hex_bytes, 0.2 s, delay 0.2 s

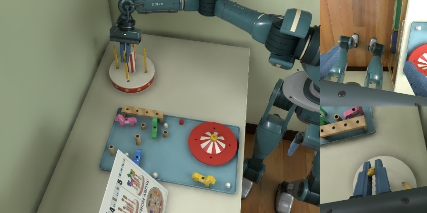R -143 905 867, -9 90 -44, -98 0 19, 7. L 420 810 392, 0 100 0, -91 0 40, 110. Base. Camera 1870, -1 82 58, 100 1 0

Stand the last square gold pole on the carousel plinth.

7F7801803800800800FFF800800800800800800000800800800
